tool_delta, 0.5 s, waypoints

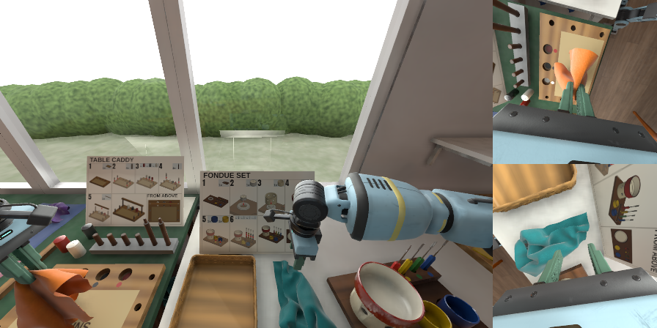R 141 453 287, 0 100 3, 8 -4 100, 49. L -410 332 176, 0 100 -1, -3 -1 -100, 9. Base. Head 0 29. Camera 576, 0 48 88, 100 0 0

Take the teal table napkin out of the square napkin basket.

R430479395498500522500 L674447490500500497496 B500500500 E501500
